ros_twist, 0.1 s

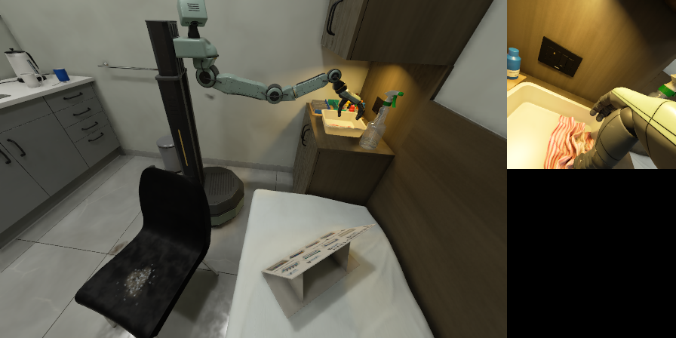R 938 -160 935, 13 2 -99, 86 -49 11, 84, tips 19 5 149, 27 110 150, 5 107 150, -17 107 145. Base. Camera 229 -1225 1375, 9 78 -62, 100 -9 3

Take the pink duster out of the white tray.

twist: {linear: {x: -0.002, y: 0.020, z: -0.071}, angular: {x: -0.14, y: 0.10, z: 0.08}}
gripper: {position: 0.083}
thumb: {thumb_x: 0.000, thumb_y: 0.000, thumb_z: 0.000}
index: {index_x: 0.000, index_y: -0.012, index_z: 0.000}
middle: {middle_x: 0.000, middle_y: 0.000, middle_z: 0.000}
ring: {ring_x: 0.000, ring_y: 0.000, ring_z: 0.000}
cmd_vel: {linear: {x: 0.000, y: 0.000}, angular: {z: 0.00}}
